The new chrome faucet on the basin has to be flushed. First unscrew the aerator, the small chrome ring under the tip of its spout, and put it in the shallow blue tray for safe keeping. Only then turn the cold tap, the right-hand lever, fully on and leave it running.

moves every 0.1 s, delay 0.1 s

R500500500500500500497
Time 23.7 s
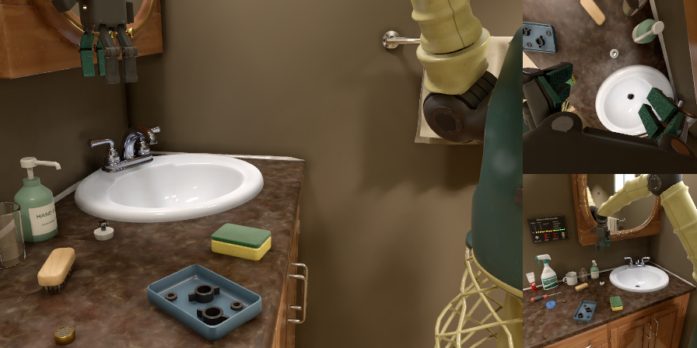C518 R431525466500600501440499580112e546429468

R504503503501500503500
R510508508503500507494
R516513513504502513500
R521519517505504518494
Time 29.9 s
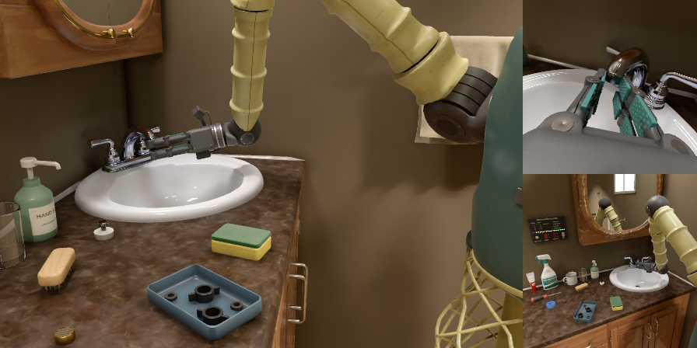C518 R432578549403523507510513599024e505456502

R500500497507529495500
R500500497507529495500e508506423
R500500497506527495500
R500501498506526495500
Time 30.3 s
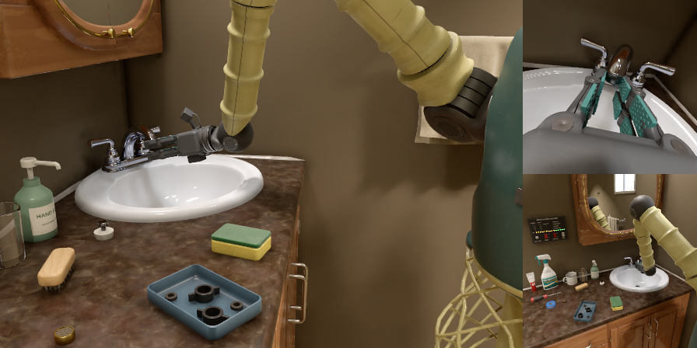C518 R432578548418527550552502585024e509457471

R501501498506524496500
R501501499505521497500
R501502499505519497500
R501502499504517497500
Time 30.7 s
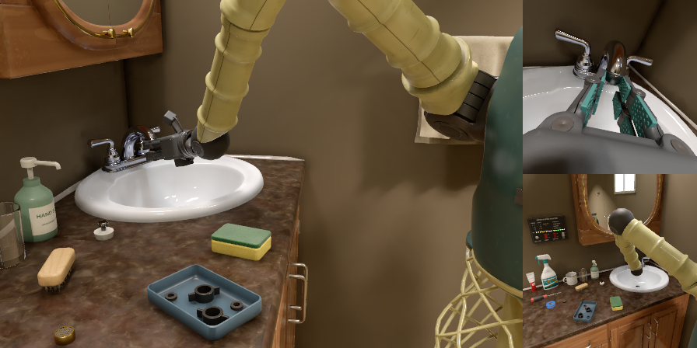C518 R431578548440526575577494564024e512473439

R502502499504514498500
R501502499503512498500e505540463
R501502499503512498500e501521484
R500502499503513498500e494496510
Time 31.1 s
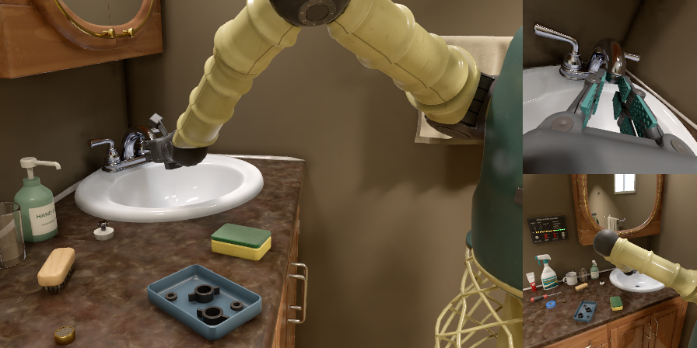C518 R431578548457523587588489547023e514488424

R500502499503518498500e485475538
R500502499503522497500
R499503499504525495500
R499503499504528495500
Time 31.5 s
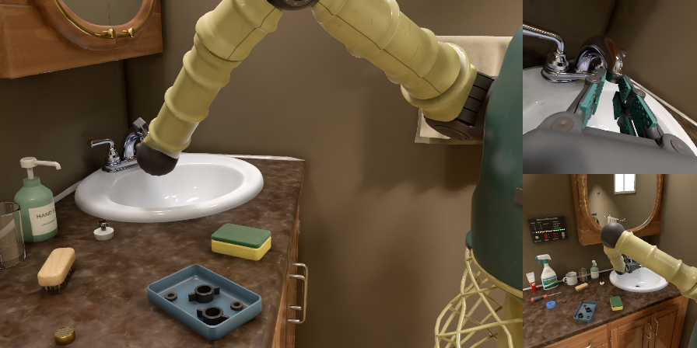C518 R430578547485518597597484518024e506481440

R499503500504530495500
R500504501504530495500
R501504501503525495500e474527527
R501504501502519497500
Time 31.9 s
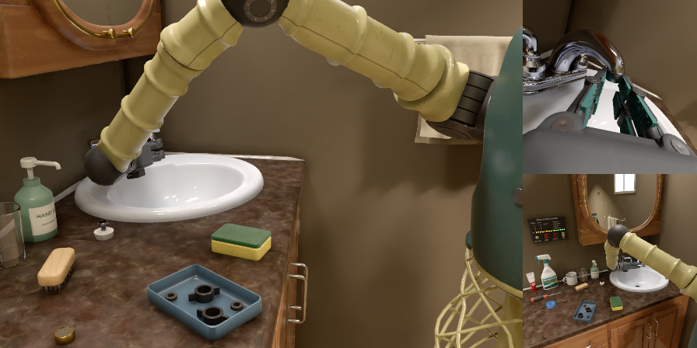C518 R429579547531509595593477471023e494491454

R502504500501511498500
R503504500499504499500
hold
hold
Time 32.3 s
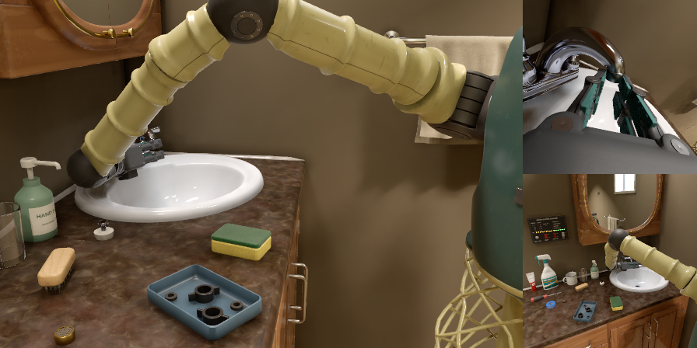C518 R429579547536507593591477466023e491495457

R500500500500500500500
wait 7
R500500500500500500521
hold
hold
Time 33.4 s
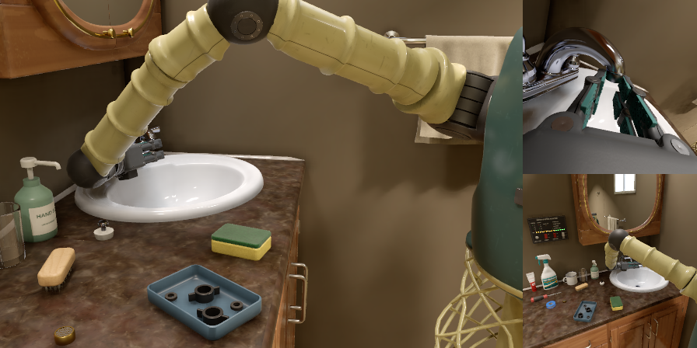C518 R429579547537507593591477466040e491495457

R501499500
hold
R502500499498496501500
R503502499496489502500
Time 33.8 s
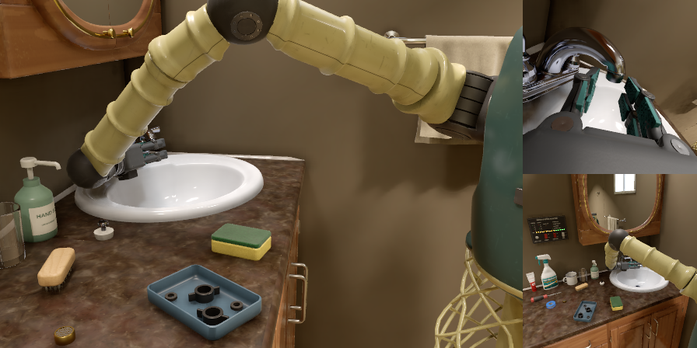C518 R429579547536508593591477467045e491493457

R503500499495480503500
R503498499494472504500e529471470
R503496499494468505500
R503496499494467505500
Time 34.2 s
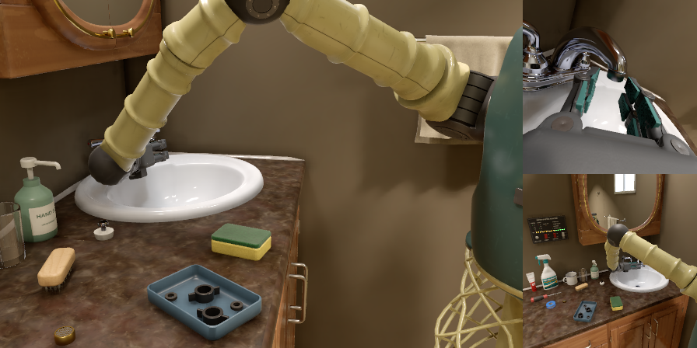C518 R430579548504516599598480499045e502483445

R503498499494472504500
R502499499494476503500
R501499500495479503500e521525453
R502499500496482503500
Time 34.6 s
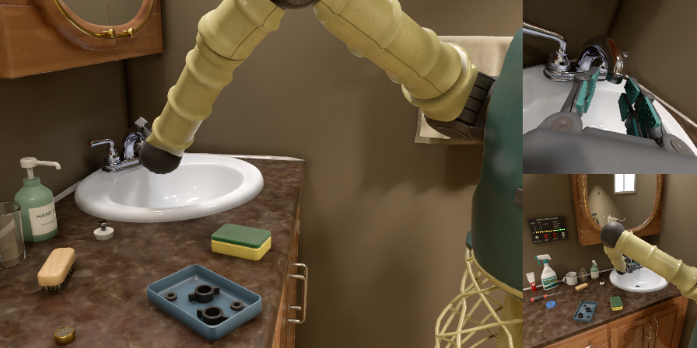C518 R430578548464522591591487539045e512485428

R504500500497486502500
R504499502497488501500
R502500502497487502500e495462534
R501500500497487502500
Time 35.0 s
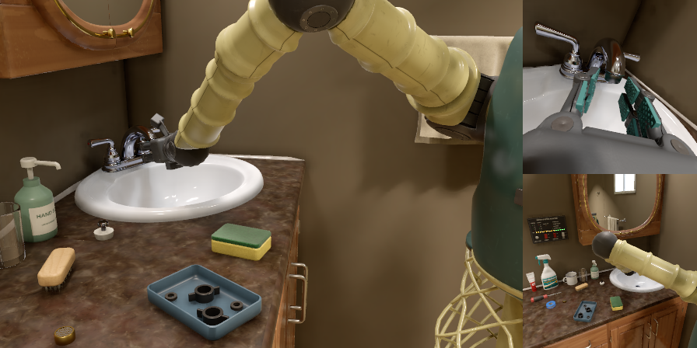C518 R431578548445525580581492558045e514482429

R500500500497484502500
R500499501497480503500
R501499502495477504500
R501500502494474504500
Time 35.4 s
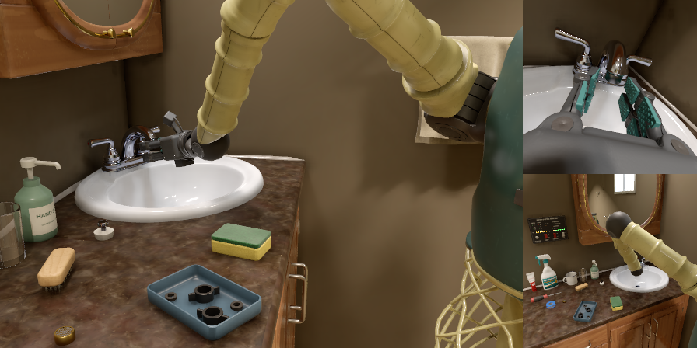C518 R432578548423527559561499580045e510464454

R500500501494472504497
R500500502494470505500
R500499503494469505500
R500500503494468505500
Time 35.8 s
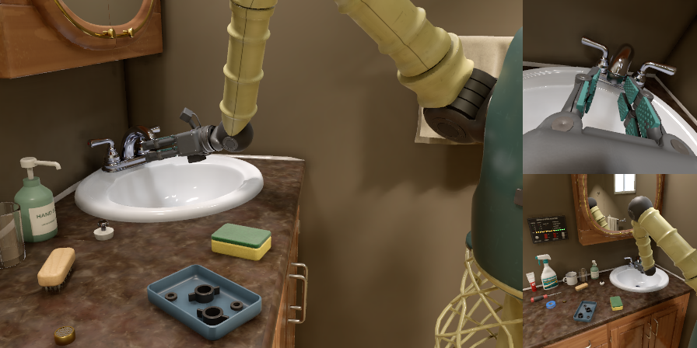C518 R432578549407526525528508596042e507455489

R500499503494467506500e488508569
R501500503494467506497
R500500503494467506500
R500499504494469505500
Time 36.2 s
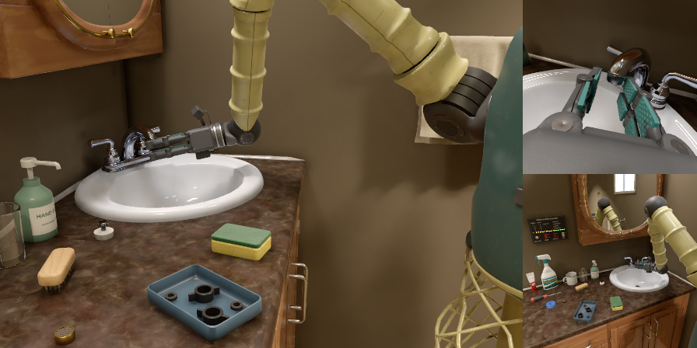C518 R432579549406518471475519595039e502460514

R500499504495474504500
R500499502496480504497
R499499501497485504500
R500499501499490503465
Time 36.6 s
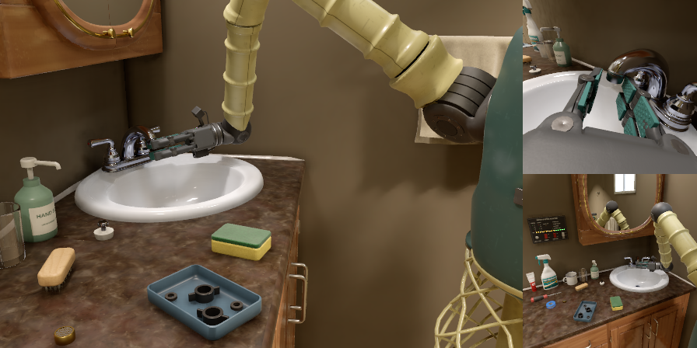C518 R432579550418512445448523582036e499468527

R500499501
hold
R501498499500500500500
R501498499501503500500
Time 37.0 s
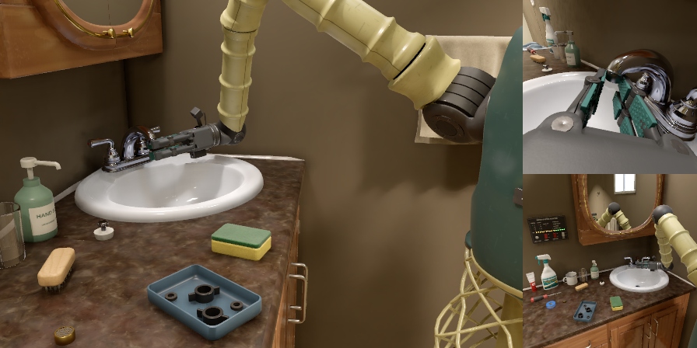C518 R432579551421510439443523579024e498469528

R501498499502509499500
R501497498503517498500
R500497497505525497500
R500497497506528496500
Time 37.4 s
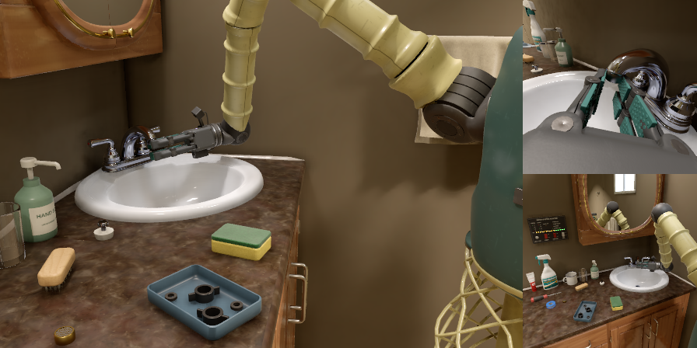C518 R432579550411514456460521589023e501463520

R500497497506529496500
R500498497506528496500e510484449
R500498497506528496500
R499498497507529496500
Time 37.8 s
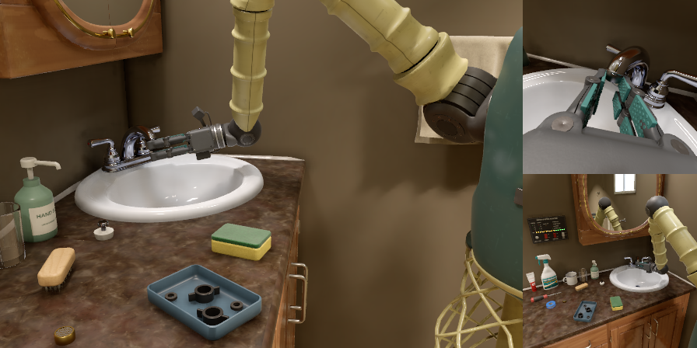C518 R432579549403523501504514599023e505456498

R499498497507529495500
R500498497506528495500
R500499498506527496500
R500499498507525497500
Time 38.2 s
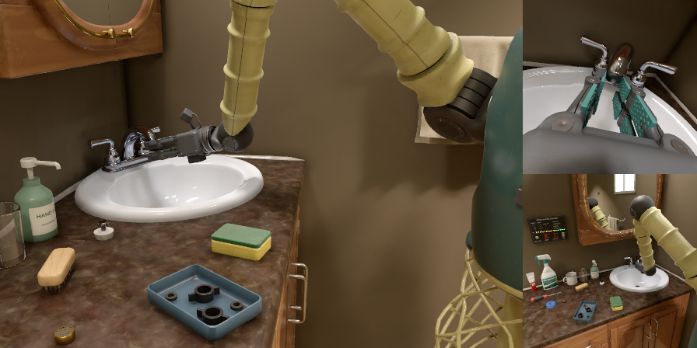C518 R432578548415527545548504588023e509459466

R500499499506522497500
R501499499506520497500
R501499500505518497500
R501500499504515498500
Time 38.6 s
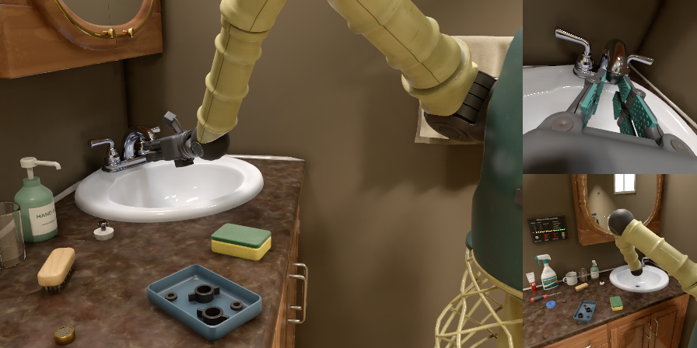C518 R431578548437527573575495566023e513476435

R501500499504512498500
R501500499504511498500e504535470
R500500499503511499500e499514491
R499500499504514499500e491487519
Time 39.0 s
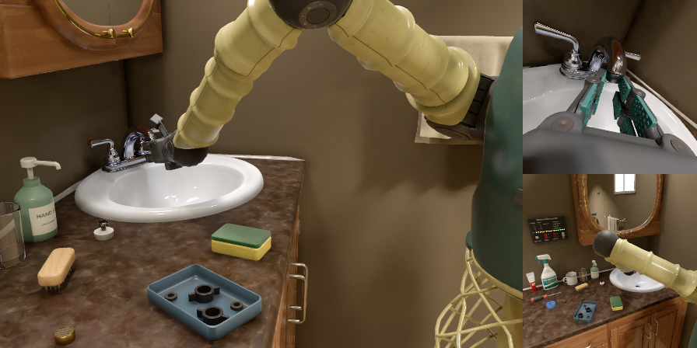C518 R431578548454525585586490550023e514489423

R499500499504518497500e483472543
R499500499504522496500
R498501499504525495500
R498501498504528495500
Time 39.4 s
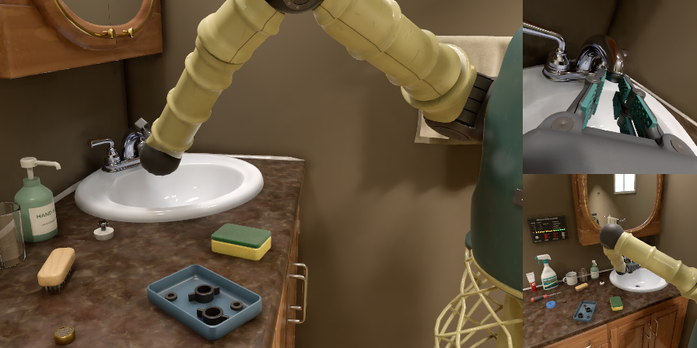C518 R430579547487518598597483516023e506482441

R498501499504529495500
R499502500504529495500e469527532
R500502500504524496500
R500502500502517497500
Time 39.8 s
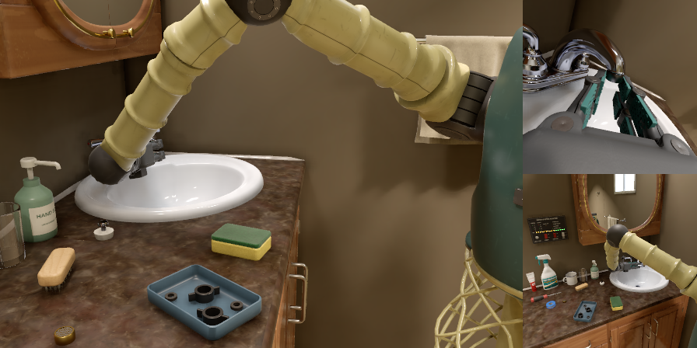C518 R429579547530510595594478473023e493492454

R501502499501509498500
R501502499
hold
hold
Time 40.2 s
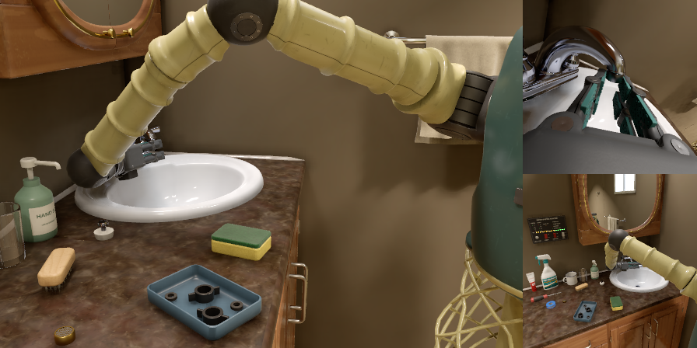C518 R429579547537508593591477466023e491495457

R500500500500500500500
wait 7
R500500500500500500521
hold
hold
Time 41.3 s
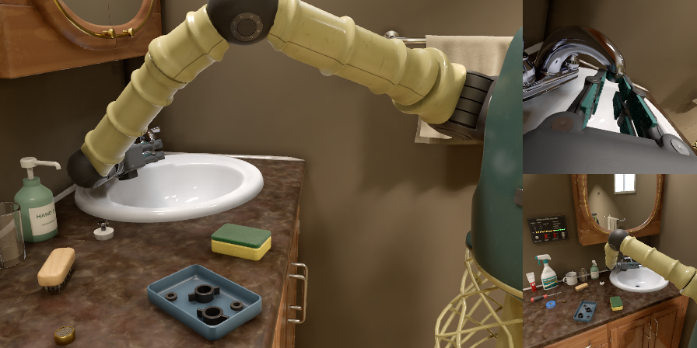C518 R429579547537508593591477465042e491495457

R501499500
R501498500500499500500
R502500499498494501500
R502501498496487502500
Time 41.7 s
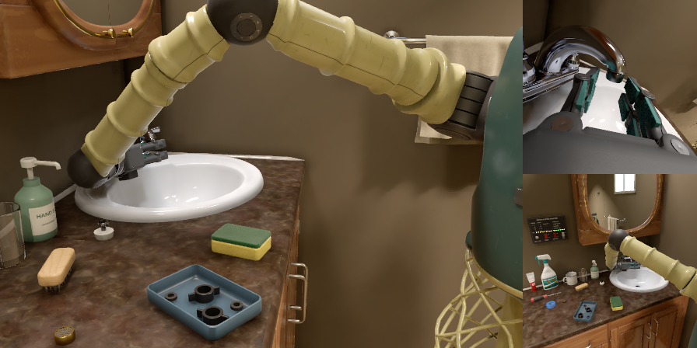C518 R429579548535508593592477467045e492493456

R503499498495478503500
R503497499494471504500e530471468
R503496499494468505500
R503497498494468505500
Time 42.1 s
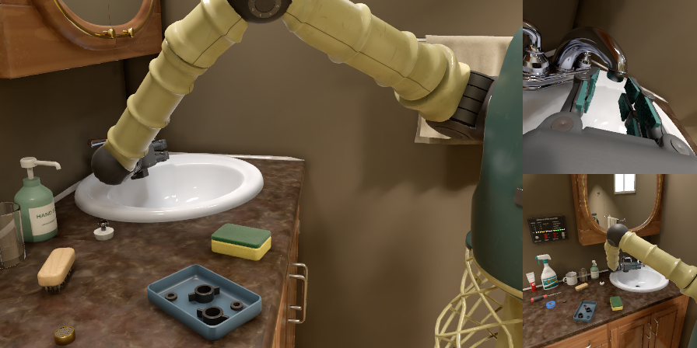C518 R430579548495517598598482508045e503483444

R503498499494473504500
R502499500495478503500e523510461
R501499500496480503500e520529453
R502499500496483502500e517536456
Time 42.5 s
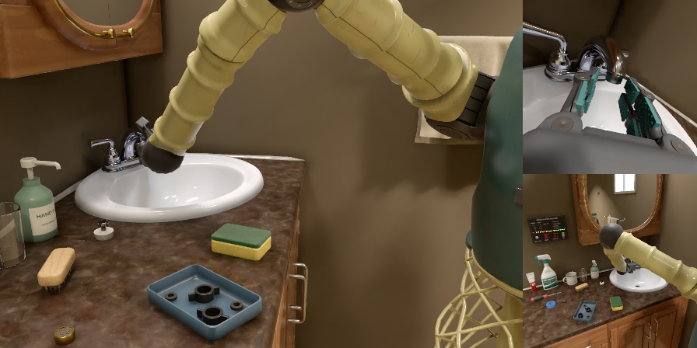C518 R430578548463522590591488540045e513487426

R504498500497486501500
R504499501497488502500e500483511
R502500502497488502500e493457537
R500500501497488502500
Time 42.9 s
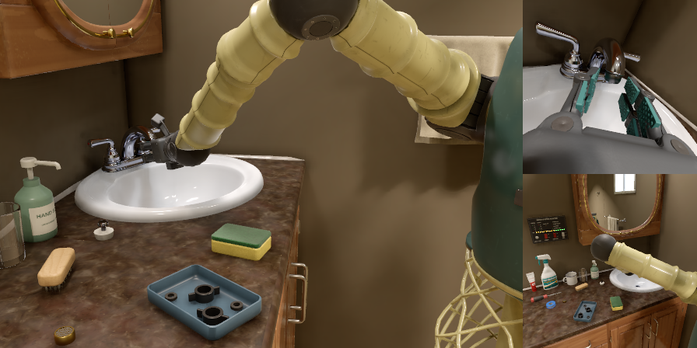C518 R431578548445525580581492558045e514484427

R500500500497485502500
R500499501497481503500
R501499502496478504500
R500500502495474504500
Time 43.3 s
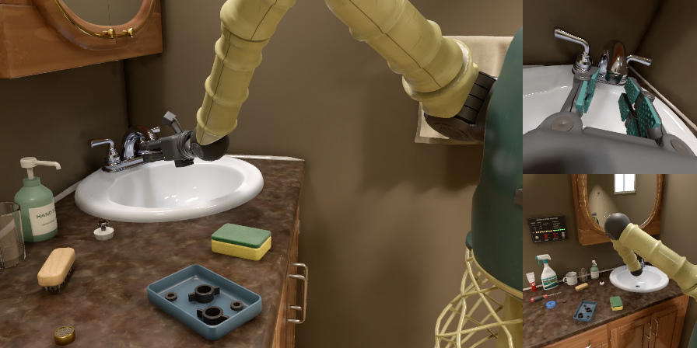C518 R432578548424526560562499579045e510466451

R500500501494471504500
R501500502493470505497
R501499503494469505500
R500499502494468505500
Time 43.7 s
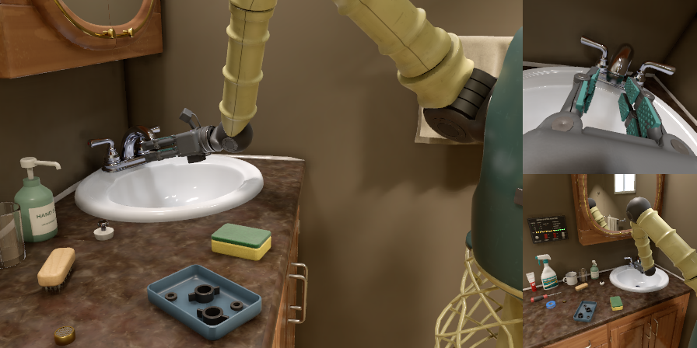C518 R432578549407526526529508595042e506456486

R500499502494467505500
R500500503494467506497
R500500504493467506500
R499500504494469505500e486524546
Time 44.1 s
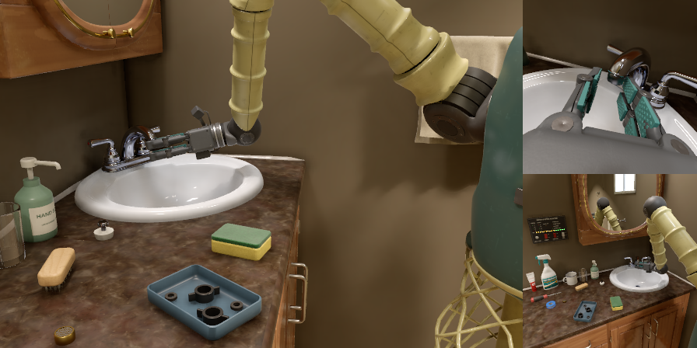C518 R432579549404519479482518597039e502460513

R500499503495473505500e487524535
R500499502496478504500
R500498502497484503500
R500499502498490503462
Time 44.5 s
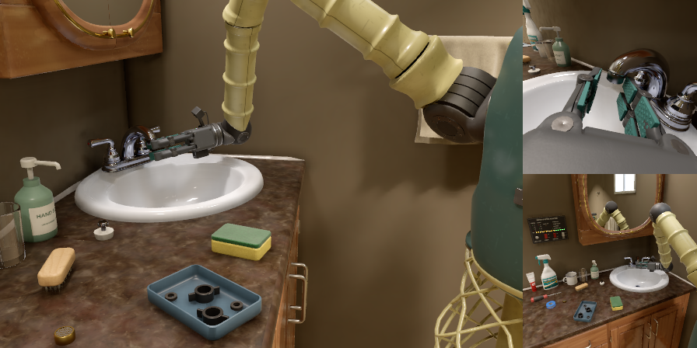C518 R432579550418512445448523582039e498468525

R500499501499495502500
hold
hold
hold
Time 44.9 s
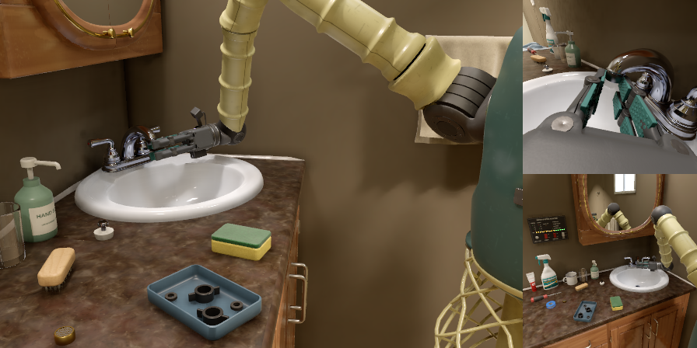C518 R432579551421510439443523578024e497470527

hold
R500498499501503500500
R500498498502509499500
R500497498504517498500
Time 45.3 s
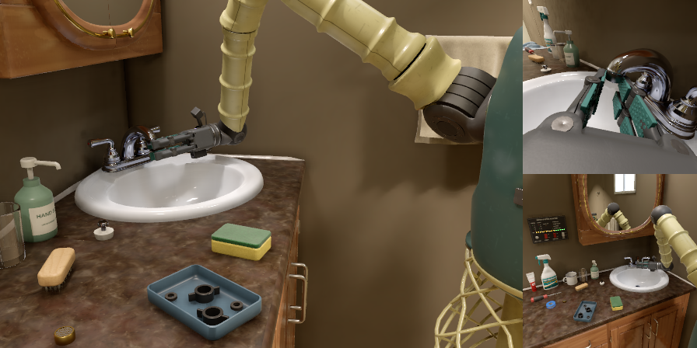C518 R432579551418511444448523582024e498468525

R500497497505524497500
R500497497506528496500
R500498497507529496500
R499498497507529496500
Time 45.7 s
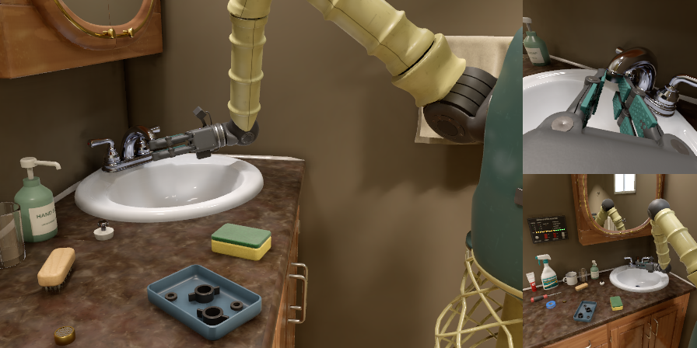C518 R432579550403520483486517598024e503459510

R499498497507529496500e510488443
R499498497507528496500
R499498497507528495500
R499498498507528495500
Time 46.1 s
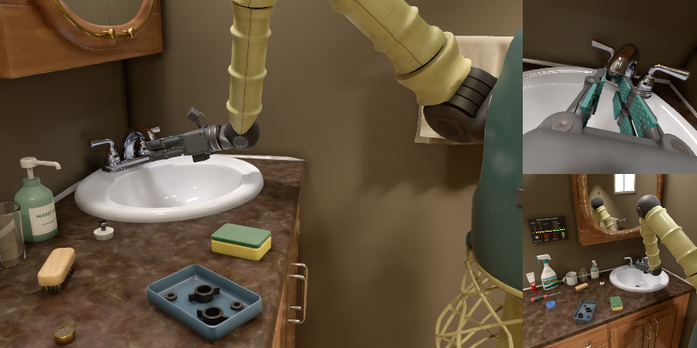C518 R432579549408526529532508594024e507456483

R499499498507527496500
R499499499506525497500
R500499499505523497500
R500499500505521497500
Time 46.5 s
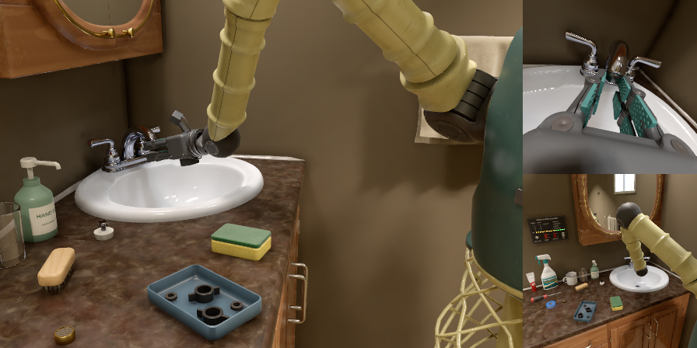C518 R431579548428527564566498575023e511466450

R501500499505519497500e510551430
R501500500504515498500
R501500500504512499500
R501500500504510499500e505538468
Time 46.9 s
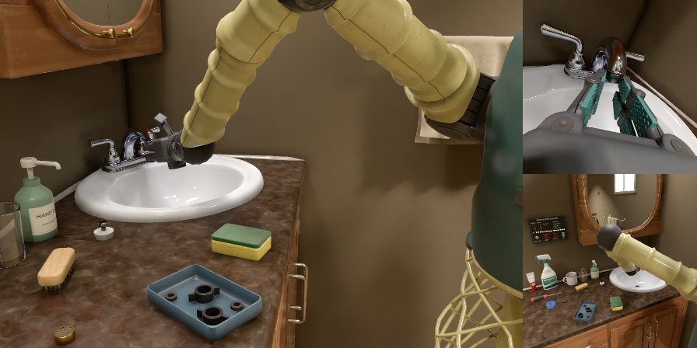C518 R431579548449525582584491554023e514487425

R500500499503510499500e501519487
R500500499503512498500e494494510
R499500499504517497500e486476532
R499500500504521497500
